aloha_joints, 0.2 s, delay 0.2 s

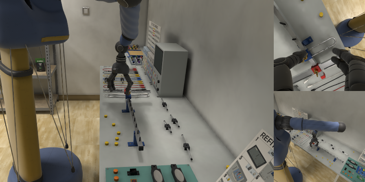R joints 35 91 -76 136 -59 -27 16, 310 -500 123, -2 0 -100, -36 93 0, 80, tips 0 -52 176, 15 50 178, -15 50 178. Torso joints 901. Base. Camera -588 -1599 676, 64 67 -37, 74 -67 6
[0.613, 1.591, -1.327, 2.367, -1.036, -0.472, 0.281, 0.53, 0.000, -0.052, 0.176, 0.015, 0.050, 0.178, -0.015, 0.050, 0.178, 0.901, 0.000, 0.000, 0.000]

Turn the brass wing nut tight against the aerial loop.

[0.613, 1.572, -1.323, 2.379, -1.053, -0.485, 0.309, 0.51, 0.000, -0.050, 0.176, 0.015, 0.051, 0.178, -0.015, 0.050, 0.178, 0.901, 0.000, 0.000, 0.000]
